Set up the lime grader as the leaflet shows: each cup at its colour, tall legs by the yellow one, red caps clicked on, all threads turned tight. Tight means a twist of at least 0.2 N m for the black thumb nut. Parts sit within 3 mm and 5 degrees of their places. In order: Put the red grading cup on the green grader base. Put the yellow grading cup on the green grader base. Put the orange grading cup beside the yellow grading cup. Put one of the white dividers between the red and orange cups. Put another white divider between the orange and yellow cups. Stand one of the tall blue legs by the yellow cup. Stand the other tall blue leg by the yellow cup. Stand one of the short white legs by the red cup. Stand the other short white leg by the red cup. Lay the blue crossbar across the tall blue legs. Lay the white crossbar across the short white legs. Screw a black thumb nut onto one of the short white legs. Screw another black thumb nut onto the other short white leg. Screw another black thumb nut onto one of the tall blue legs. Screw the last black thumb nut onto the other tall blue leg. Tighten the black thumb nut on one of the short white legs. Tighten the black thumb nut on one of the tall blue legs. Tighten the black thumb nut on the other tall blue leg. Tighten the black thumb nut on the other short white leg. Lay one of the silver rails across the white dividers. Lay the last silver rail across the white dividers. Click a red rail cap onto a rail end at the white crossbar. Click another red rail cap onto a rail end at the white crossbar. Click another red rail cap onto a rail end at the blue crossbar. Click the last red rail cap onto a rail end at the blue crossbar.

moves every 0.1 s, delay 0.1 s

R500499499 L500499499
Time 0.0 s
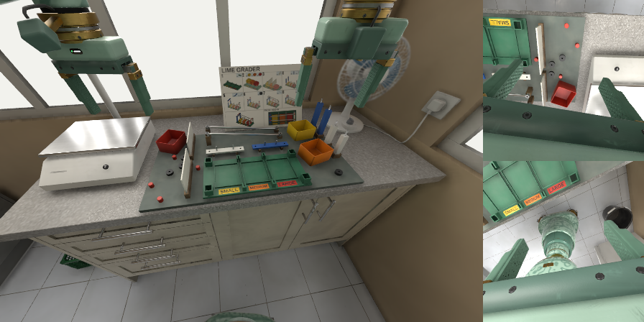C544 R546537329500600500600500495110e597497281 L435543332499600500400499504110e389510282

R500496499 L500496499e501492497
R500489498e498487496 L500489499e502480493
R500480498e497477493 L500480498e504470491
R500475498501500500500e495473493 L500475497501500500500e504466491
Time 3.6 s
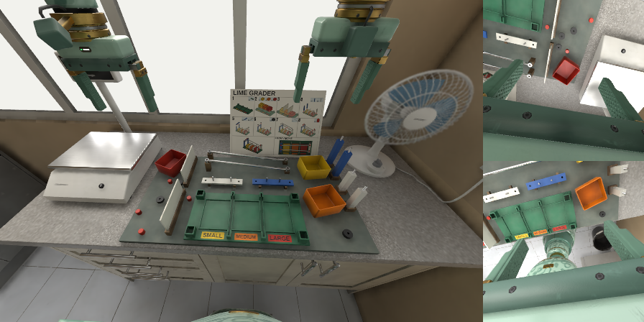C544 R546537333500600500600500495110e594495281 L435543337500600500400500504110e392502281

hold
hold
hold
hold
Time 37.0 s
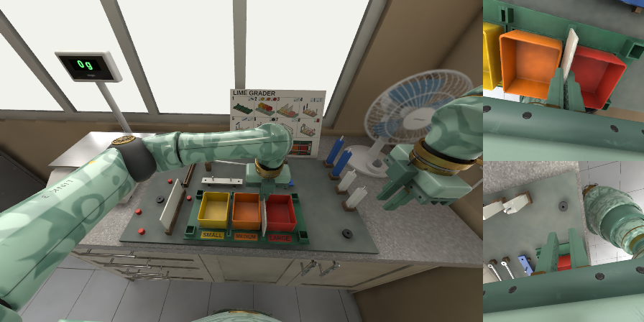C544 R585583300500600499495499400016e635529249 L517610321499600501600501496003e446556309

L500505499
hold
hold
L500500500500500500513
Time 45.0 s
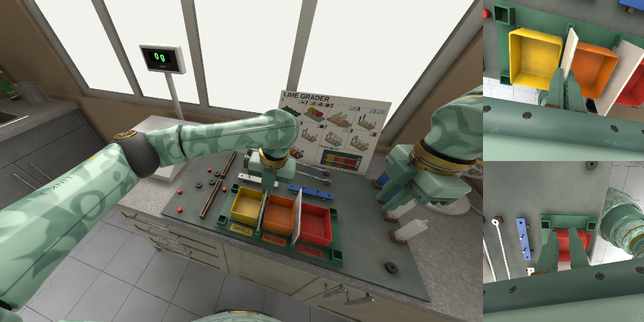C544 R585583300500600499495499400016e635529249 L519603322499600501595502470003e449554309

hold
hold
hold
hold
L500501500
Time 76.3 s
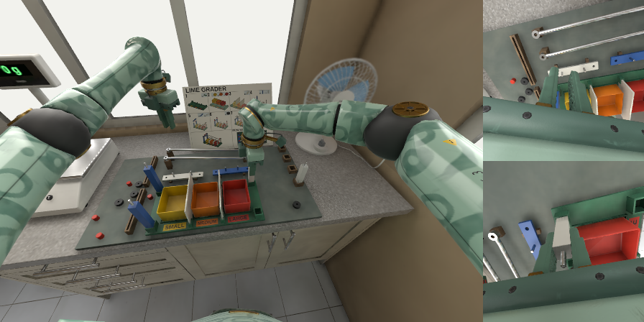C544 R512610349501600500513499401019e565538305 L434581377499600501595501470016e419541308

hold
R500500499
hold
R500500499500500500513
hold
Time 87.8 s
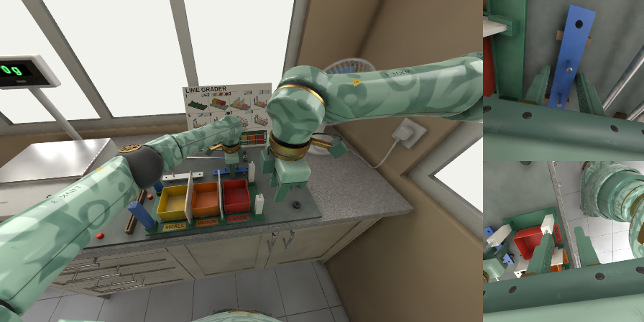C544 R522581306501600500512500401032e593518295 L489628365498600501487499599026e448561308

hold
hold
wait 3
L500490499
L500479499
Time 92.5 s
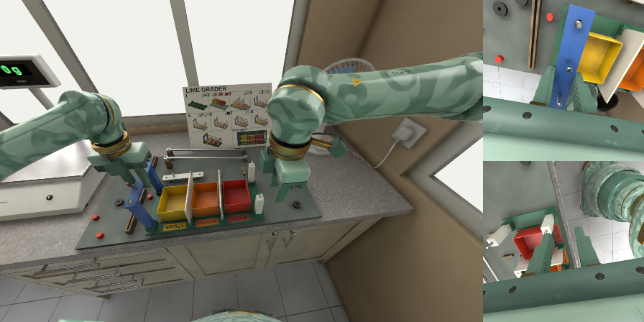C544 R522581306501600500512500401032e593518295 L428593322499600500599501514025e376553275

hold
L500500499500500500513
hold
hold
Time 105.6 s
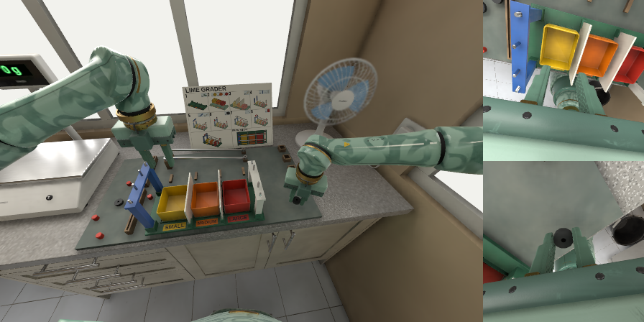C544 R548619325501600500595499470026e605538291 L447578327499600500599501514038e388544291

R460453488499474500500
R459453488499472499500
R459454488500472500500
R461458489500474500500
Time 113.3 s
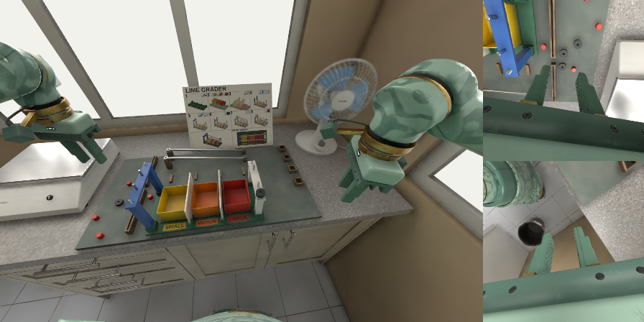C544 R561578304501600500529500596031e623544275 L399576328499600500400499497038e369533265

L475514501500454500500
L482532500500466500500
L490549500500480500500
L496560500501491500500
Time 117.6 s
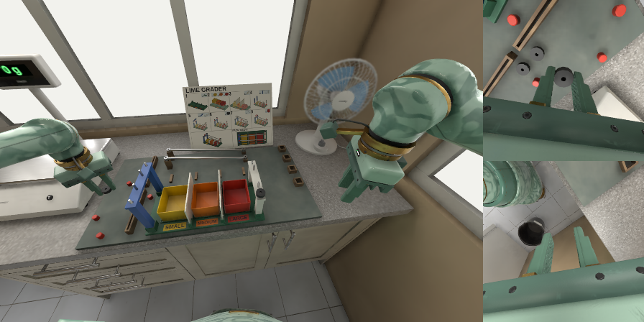C544 R561578304501600500529500596031e623544275 L390607328499600500421500439025e367541260

L502433500499500501500
L511444502
L523459504499498500500
L540480507499497500500
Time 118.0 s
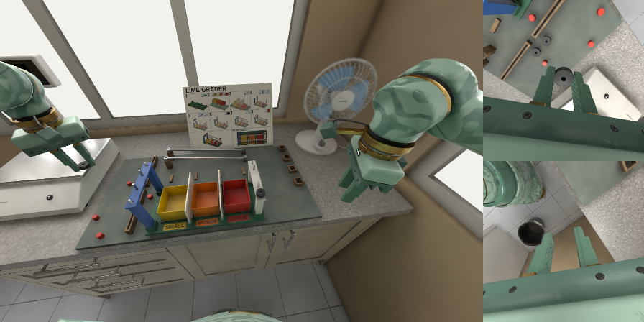C544 R561578304501600500529500596031e623544275 L392580329499600500421500439025e368534261

L555498509499496500500
L563508510499495500500
L565511511500495500500
L566511511501495499500
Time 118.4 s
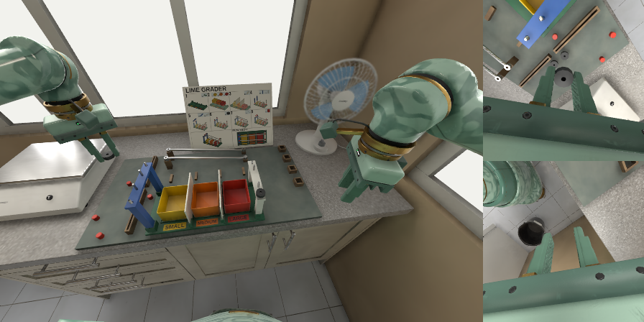C544 R561578304501600500529500596031e623544275 L412576332498600499425498434025e374530273

L567512510501495499500
L567512510500495499500
L567512511500495499500
L566511511501495499500
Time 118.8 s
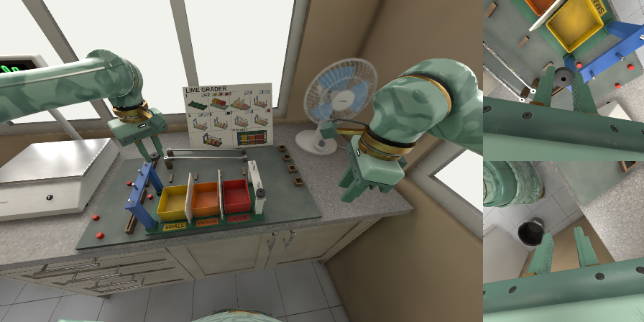C544 R561578304501600500529500596031e623544275 L440581337498600499430498429025e388527289

L567512511501495499500
L567512511501495499500
L567512511501495499500
L567512511501495499500
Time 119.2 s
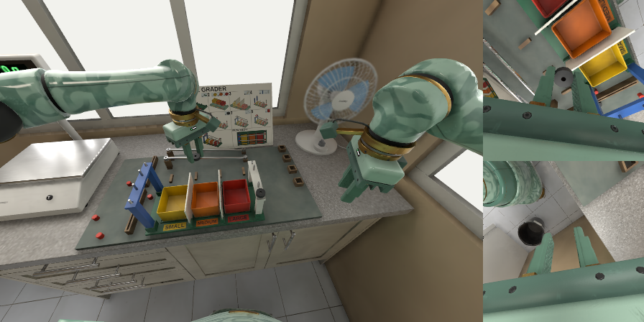C544 R561578304501600500529500596031e623544275 L468586342498600499435498424025e409527303

L565511511501496499500
L564511511501496499500
L558510510501496499500
L543508507501496499500
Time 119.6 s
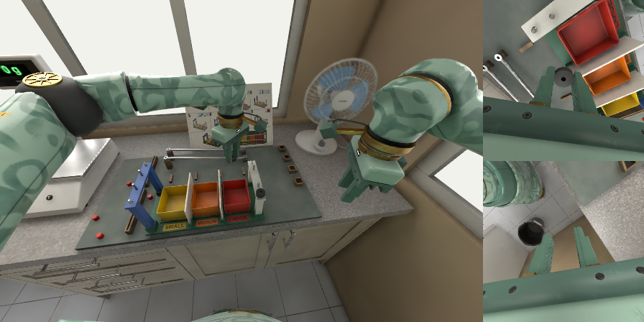C544 R561578304501600500529500596031e623543275 L496591347498600499441498420025e435529310

L527505505
L512502503
hold
hold
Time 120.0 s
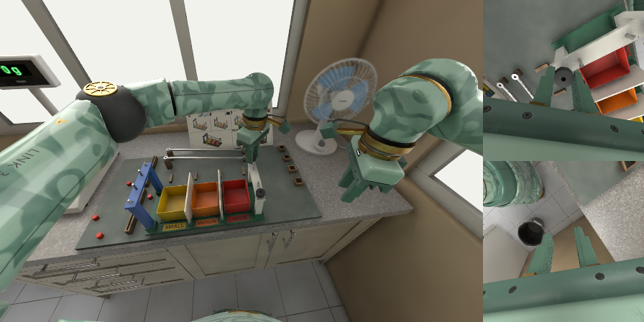C544 R561578304501600500529500596031e623544275 L509594349499600500443499418025e449532310

hold
L499501501501500500500
L499503501
L499505501
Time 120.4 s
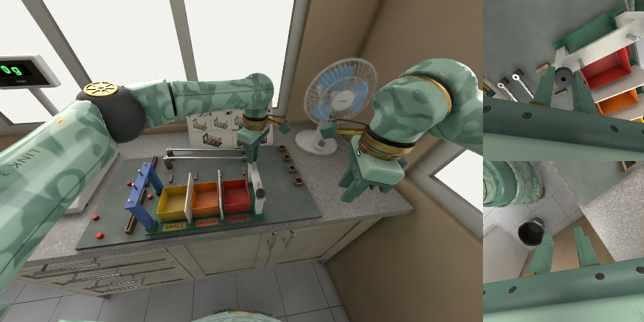C544 R561578304501600500529500596031e623544275 L509594350499600501443500418025e449532310

L500507500
L500507499
L500506499
L499504500
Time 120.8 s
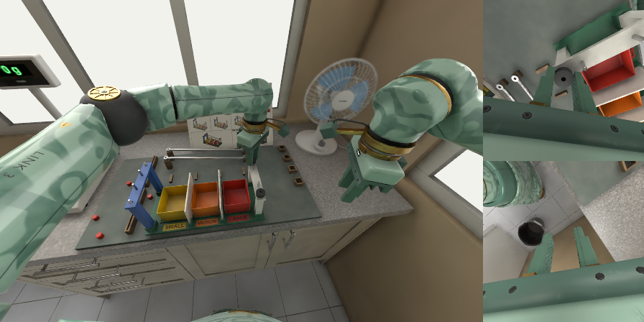C544 R561578304501600500529500596031e623544274 L509597350499600501443500418025e449534310

hold
L500502500
hold
L500502500500503500500
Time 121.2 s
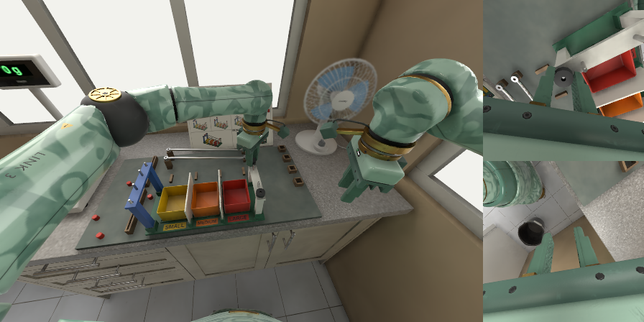C544 R561578304501600500529500596031e623544275 L509597350499600501443500418025e449534310

L500502500500517500500
L499502500501533499500
L499502500501548499500
L500501500501556499500
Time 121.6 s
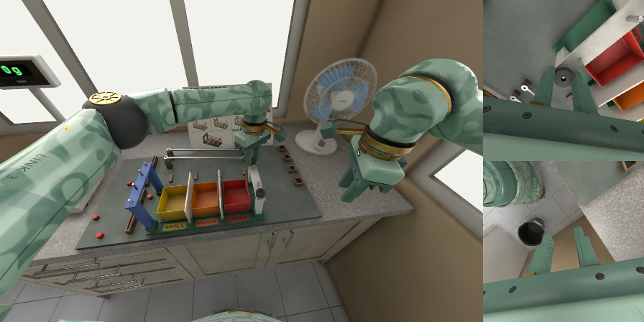C544 R561578304501600500529500596031e623544275 L509597350500600501420501440025e448536310

L500501501501559500500
L500501501501561500500
L500501500501561499500
L499501500501560499500
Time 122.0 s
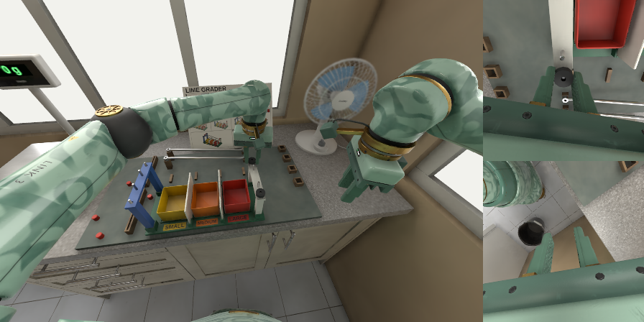C544 R561578304501600500529500596031e623544275 L509597350500600501403500523025e448541311

L499501501501560499500
L500501501501560500500
L500501501501561500500
L499501501501561500500
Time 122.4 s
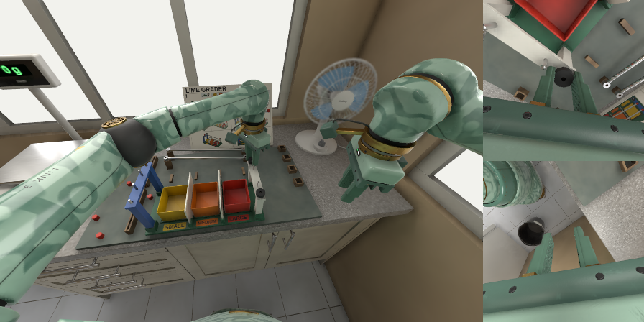C544 R561578304501600500529500596031e623544275 L509598350501600500455501589025e448547310

L499501501502560500500
L500501501502560499500
L500501501502561499500
L500501501502560499500
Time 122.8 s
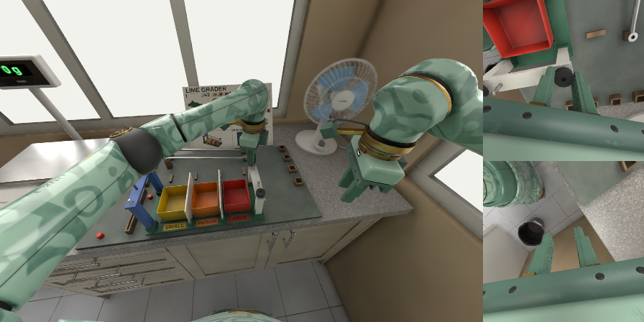C544 R561578304501600500529500596031e623544275 L509598350501600498540501592025e449552310

L500501501502560500500
L500501501502560500500
L500501500502561499500
L500501500501561499500
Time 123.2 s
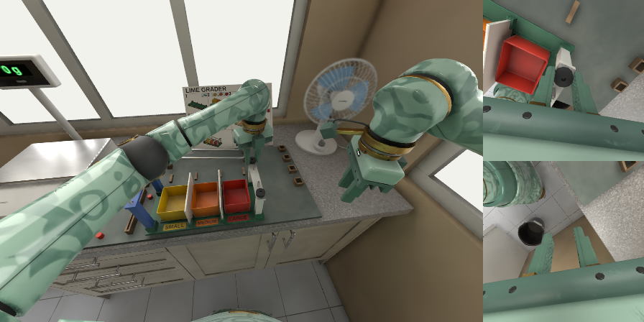C544 R561578304501600500529500596031e623544275 L509598350500600498596501527025e452555309

L500500500501561499500
L500500500501561500500
L499500500502560500500
L499500500502559500500
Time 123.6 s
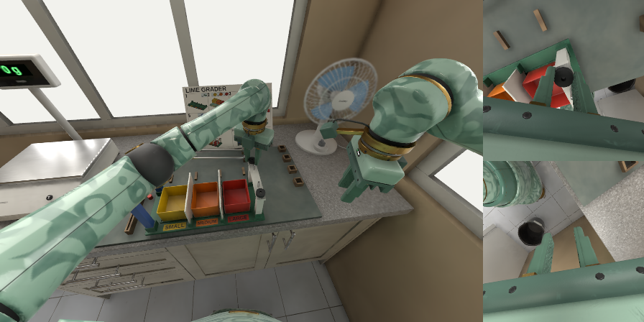C544 R561578304501600500529500596031e623544275 L509598350499600498582500443025e454559307

L499500500502552500500
L499500500501543500500
L500500501501525500500
hold
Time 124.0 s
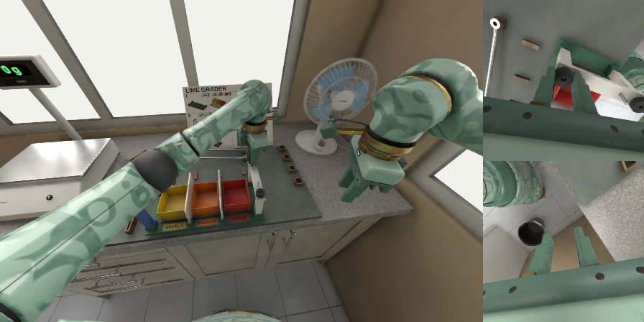C544 R561578304501600500529500596031e623544275 L509598350499600499526500403025e455562306

L500500500501501500500
hold
L499500500501500500510
L499500501500500500506
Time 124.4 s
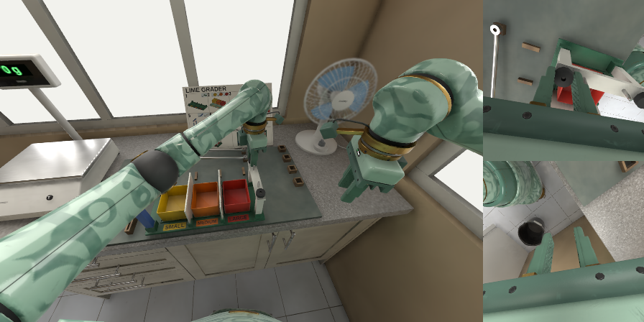C544 R561578304501600500529500596031e623544275 L509598350499600500523500403025e456563306

hold
hold
L501498499501500500500
L500490499
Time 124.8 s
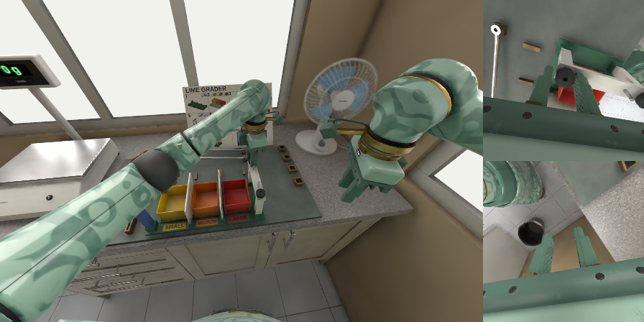C544 R561578304501600500529500596031e623544274 L509598350499600499523500403031e456563306

L499481499500499500507
L494473499500495500500e490478507
L486471499500489500500e480474509
L469479499500477500500
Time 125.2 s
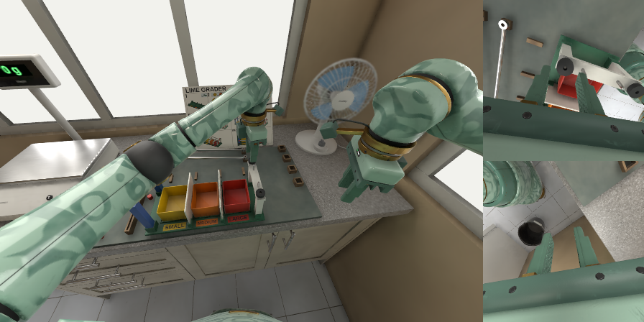C544 R561578304501600500529500596031e623544274 L507590350499600500527501404038e454558308

L453491499499464500500
L443497499499456500500
L439498499499452500500
L437498498499451500500
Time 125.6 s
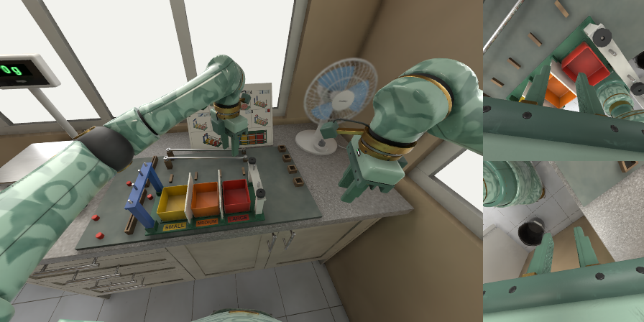C544 R561578304501600500529500596031e623544274 L488585350499600501572501431038e435551310

L438499498499451500500
L438499499499450501500
L437499499499450501500
L437498499499450500500
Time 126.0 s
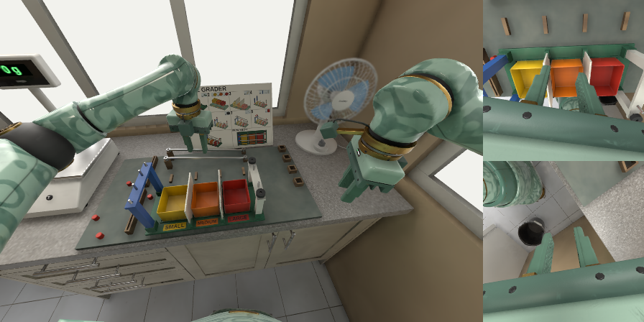C544 R561578304501600500529500596031e623544274 L462585349499600500600501496038e411546305

L437498499500451500500
L438498499500451501500e464496475
L438498499499451501500e469498476
L439498499499452500500
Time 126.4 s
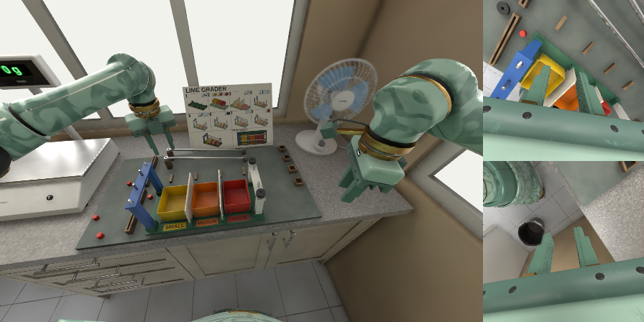C544 R561578304501600500529500596031e623544275 L435584349499600500577501564038e393542295

L439499500500452500500
L440500500500453501500
L443504499500455501500
L456517499500465501500
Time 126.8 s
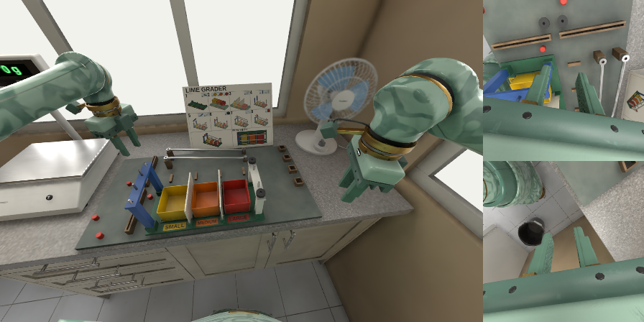C544 R561578304501600500529500596031e623544275 L409584349499600499518501598038e382540285

L469533499500476500500
L485549500500488500500
L495558500
L501559499
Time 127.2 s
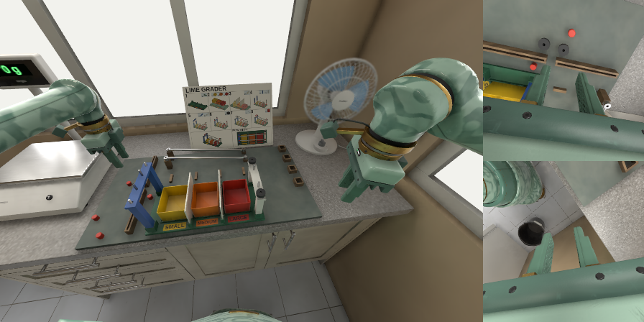C544 R561578304501600500529500596031e623543275 L398600348499600499486501599038e378544280

L501554499501500500500
L501540500
L502525500
L502511500
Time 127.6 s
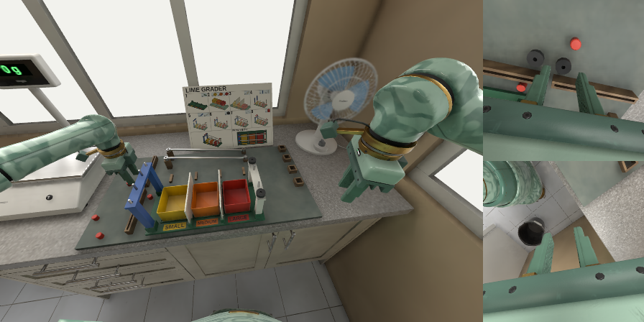C544 R561578304501600500529500596031e623543274 L398620348499600499486501599038e379553280

L501503499
hold
hold
L500507500
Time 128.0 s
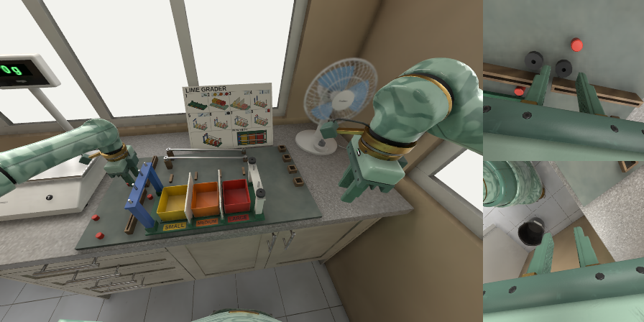C544 R561578304501600500529500596031e623543275 L398622348499600500486500599038e380555280

L500515500
L501517500
L501514500
L500508499500500501500
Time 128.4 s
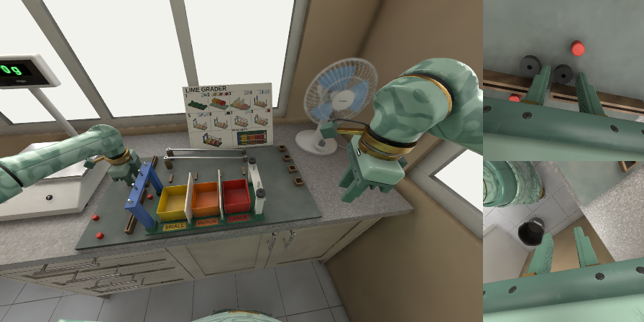C544 R561578304501600500529500596031e623543274 L398628348499600500487500599038e381557280

hold
hold
hold
L500499500500500500462
hold
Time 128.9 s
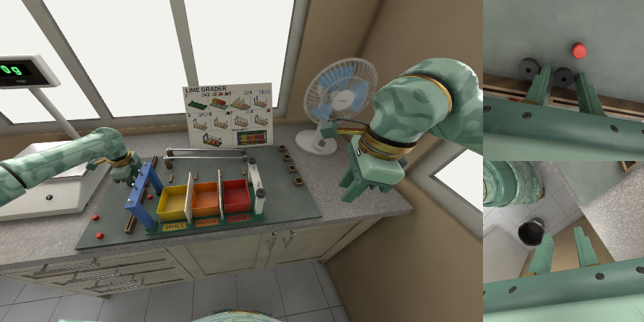C544 R561578304501600500529500596031e623543275 L398629348498600499487500599038e381558280

hold
hold
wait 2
L500490500
L500479500
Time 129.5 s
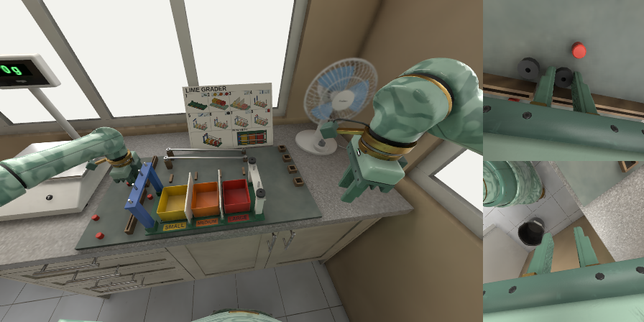C544 R561578304501600500529500596031e623543275 L398629348498600499487500599024e381558281

L500463499e494482498
L500451499e494477498
L500441500
L500438499
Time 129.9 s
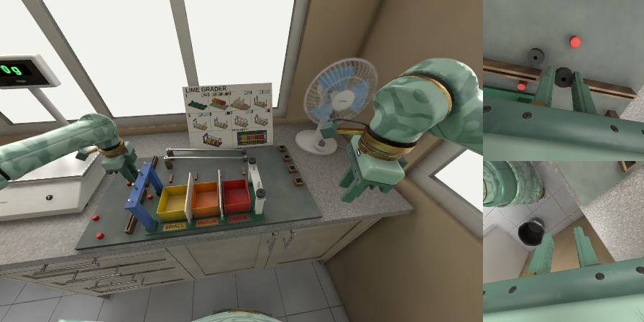C544 R561578304501600500529500596031e623544275 L398615348498600500486500599024e379551279

L501438498499498500500
L504442495499493500500
L510455487499479500500
L516470478500465500500
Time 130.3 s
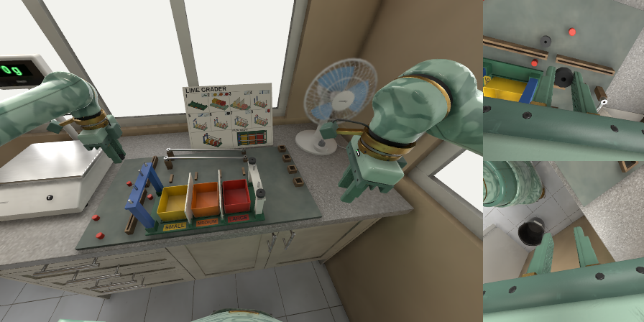C544 R561578304501600500529500596031e623544275 L399590348499600500482500598024e378542279

L519484472500458500500
L521493470499454499500
L521498470499452499500
L522499470499452499500
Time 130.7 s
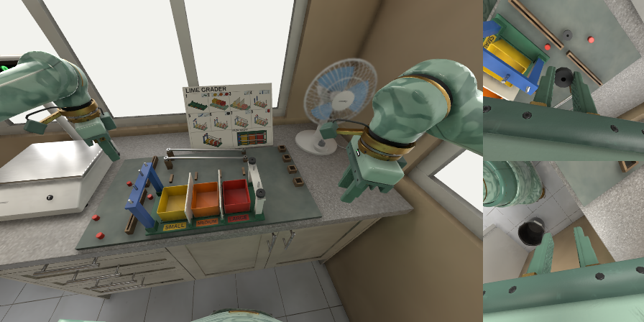C544 R561578304501600500529500596031e623544275 L406582338498600501431498573024e374536274

L522498469499452499500
L522498469499452499500
L522499470499452499500
L522499470499452499500
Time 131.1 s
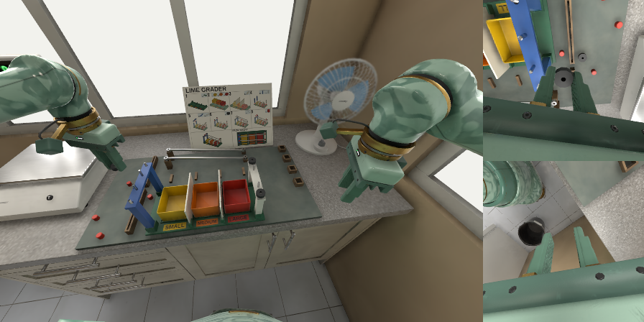C544 R561578304501600500529500596031e623544275 L416581325499600500401499511024e371533269

L522498469499452499500
L521499470499453499500
L520501471500455500500
L518505475500460500500
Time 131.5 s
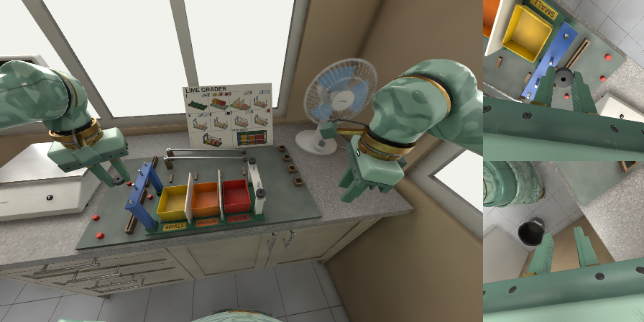C544 R561578304501600500529500596031e623544275 L425580313500600500417500445024e370531266

L512510484499474499500
L506513492499488499500
L501509497
L500503499
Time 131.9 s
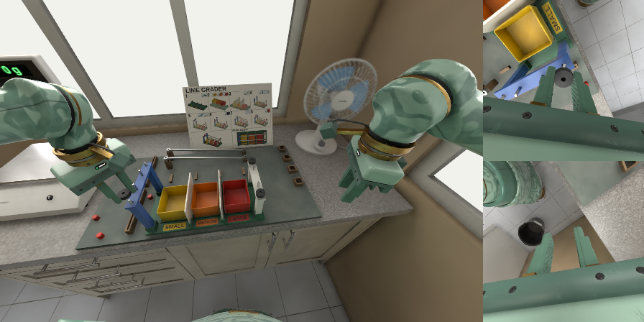C544 R561578304501600500529500596031e623544275 L430584306500600500445500417024e370530266

hold
hold
L501501499
L501503499
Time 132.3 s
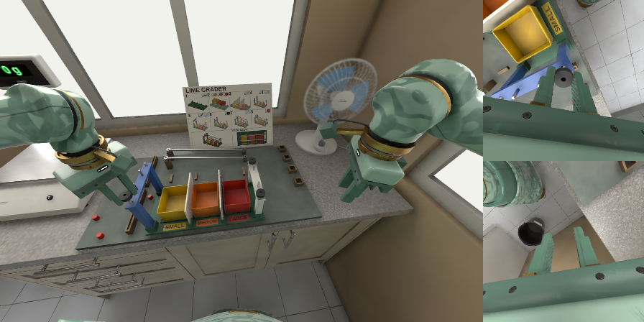C544 R561578304501600500529500596031e623544275 L430585306500600500445500416024e370531266

L501506499
L501508499
L500508499
L500507499
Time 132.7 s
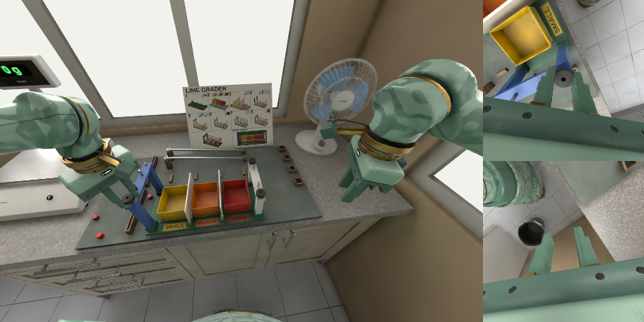C544 R561578304501600500529500596031e623544275 L431588305500600500445500416024e370531266

L500504500
hold
hold
hold
L500502500500516499500
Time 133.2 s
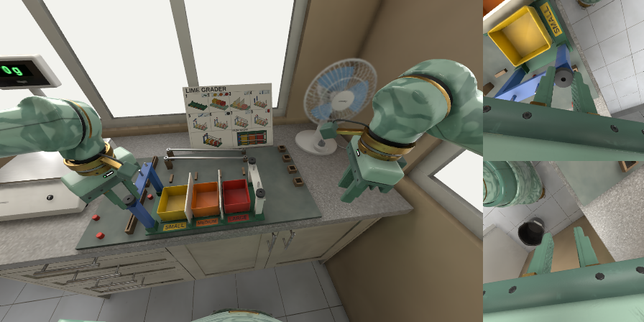C544 R561578304501600500529500596031e623544275 L431589305500600500445500416024e370532266

L500502500500533499500e500501499
L500502500500546500500
L500502500500553500500
L499502500500556499500
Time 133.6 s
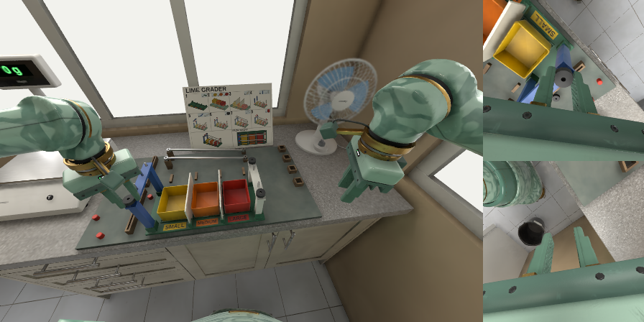C544 R561578304501600500529500596031e623544275 L431589305500600500417499444024e370532267

L499502500501557499500
L500502500501557500500
L500502500501556500500
L500502500500557500500
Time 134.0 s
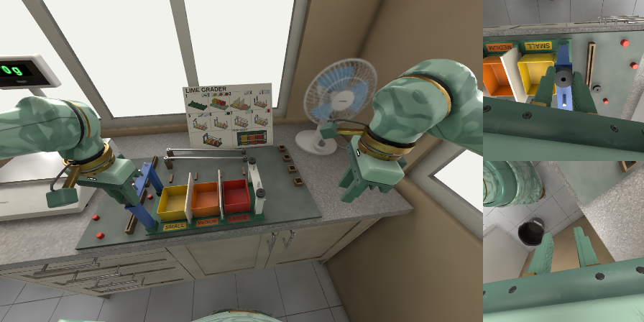C544 R561578304501600500529500596031e623544275 L430589305500600500403500523024e370535266

L500502500500557500500
L500502500501557500500
L500502500501556500500
L500502501501557500500e500502500
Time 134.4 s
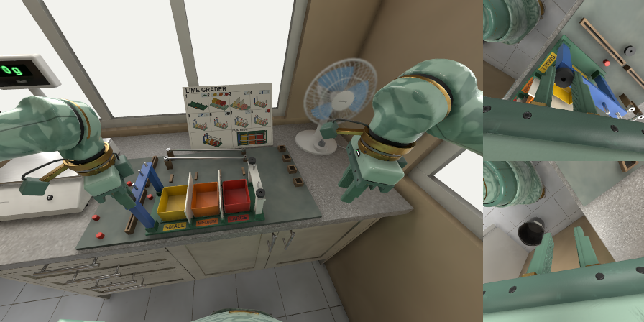C544 R561578304501600500529500596031e623544275 L430589305500600500451500587024e370537267

L500502501501557500500
L500502501501557500500
L500502500501557500500
L500502501501557500500
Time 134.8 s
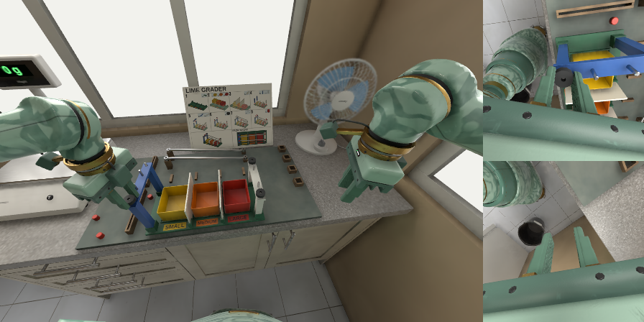C544 R561578304501600500529500596031e623544275 L430589306500600500531500595024e370538267

L500502501501557500500
L500502501501557499500
L501502500501557499500
L501502500501557499500
